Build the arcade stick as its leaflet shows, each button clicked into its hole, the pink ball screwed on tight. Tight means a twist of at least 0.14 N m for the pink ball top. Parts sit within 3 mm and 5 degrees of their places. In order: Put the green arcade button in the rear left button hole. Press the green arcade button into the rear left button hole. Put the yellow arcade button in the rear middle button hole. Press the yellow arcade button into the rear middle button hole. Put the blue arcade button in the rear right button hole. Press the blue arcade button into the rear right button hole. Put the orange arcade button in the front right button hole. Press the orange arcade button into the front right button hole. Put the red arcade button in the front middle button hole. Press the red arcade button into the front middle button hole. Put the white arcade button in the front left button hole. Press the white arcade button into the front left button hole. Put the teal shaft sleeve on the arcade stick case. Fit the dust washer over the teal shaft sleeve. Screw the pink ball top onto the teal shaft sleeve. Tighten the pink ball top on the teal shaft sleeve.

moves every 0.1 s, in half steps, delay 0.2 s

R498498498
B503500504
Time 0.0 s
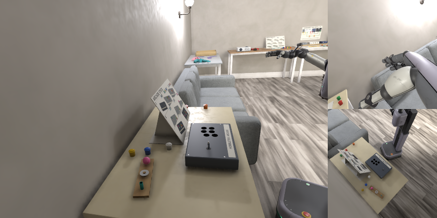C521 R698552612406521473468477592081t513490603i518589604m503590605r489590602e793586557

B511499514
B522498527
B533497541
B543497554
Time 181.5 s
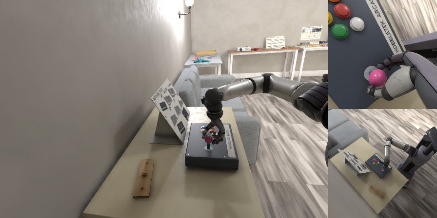C521 R540608432446584490582555515038t512514605i520565606m505565605r492534555e611559458

R493500507500342500500
R490500504500342500500
R489498503501342501500
R487498501503342500500
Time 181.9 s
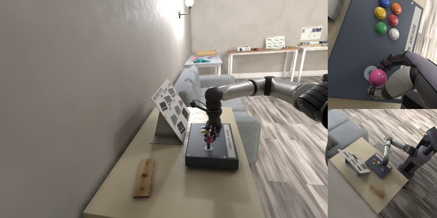C521 R540609432472584453544555571038t512514605i520565606m505565605r492534555e613561458

R487498499503342500500
R487498496501342499500
R487498493500342500500
R489498491500342500500
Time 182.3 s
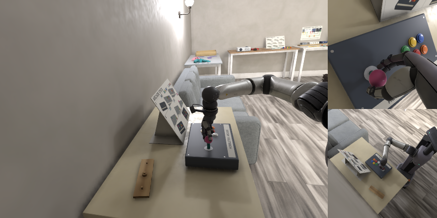C521 R539609432516584448476554581038t512514605i520565606m505565605r492534555e611558458

R492500489500342500500
R494500489500346500500t500504500i500495499m500496500
R497500489500362500500t500505500i500494500
R499498490500388500500t500505500i500494500m500495500
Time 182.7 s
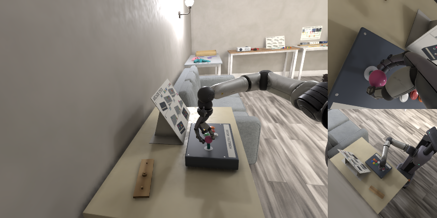C521 R539609432549584477424555536037t512514605i520564606m505564605r492534555e606553458

R499498493500426500500t499500500i500495500m500496500
Rt499499500i500494500m500496501
Ri500496500m499500500
R500498497500494500500t500508498i499498499m500499499
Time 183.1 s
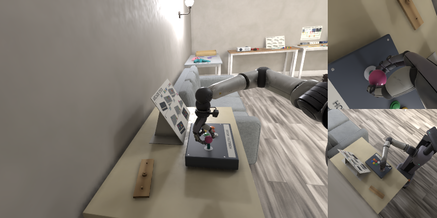C521 R539609432555584503416555496030t513515605i520558606m505559605r492534555e604550457

Rt501515497i499496498m500496498r500500498
Rt501519496i499494498m500494498
R499498499500504500500t501517496i499493498r500500497
R499498501500526500500i499492498m500494498
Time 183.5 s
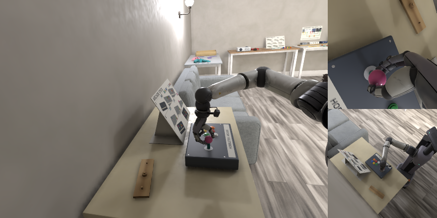C521 R539609432554584504416555494028t513518604i520557605m505558605r492534554e604550457

R499498504500554500500t501518496i499491498m500493498r500500498
R500498506500592500500r500500498
R503498508500624500500r500500498
R504498510501644501500r500500498
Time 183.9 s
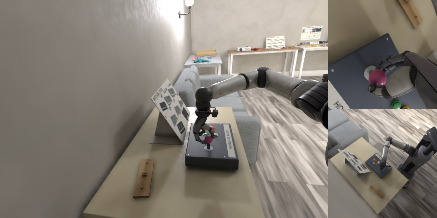C521 R539609432554584492417555512027t513518604i521557605m505558605r492534551e605551457

R507498510501652501500t502512498i499494499m500495499r500500498
R508500509500656500500r500501498
R511500506500658500500
R511500503500658500500m499494498r500501499
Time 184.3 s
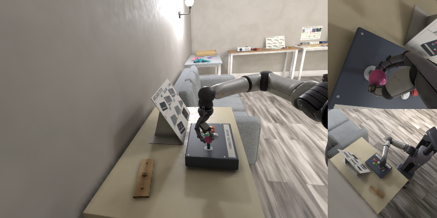C521 R539609432533584457449554567027t512518605i521557606m506559605r492534549e610557458

R514500500500658500500
R514500497500658500500t503513497r500501499
R514498494500658500500m500495498
R511498492500658500500
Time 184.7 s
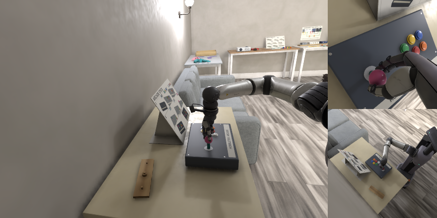C521 R539609432489584447516555582027t513518605i521557606m505558605r492535548e613561458

R510498490500658500500t502512497
R507498487500658500500
R506500486499658499500
R504500484499658499500
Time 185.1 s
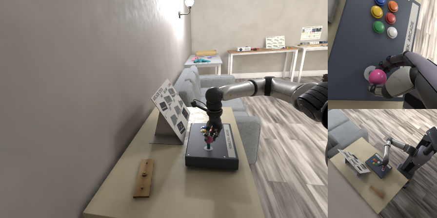C521 R540609432453584472571555544027t513518604i521557606m505559605r492536547e613561458

R501500484500660500500t502513497i498492498m500493498
R499498484500660500500
R494498486500660500500
R492498486499658501500t502514497
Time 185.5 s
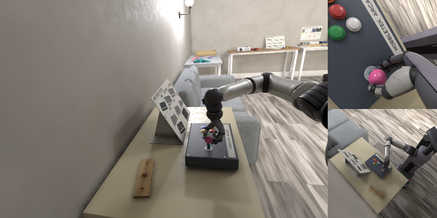C521 R540609432448584517580555475027t513518604i520557606m505558605r492536547e609556458

R490498487499658501500e472476494
R487498490499658501500
R487498493499658501500
R486498497500658500500
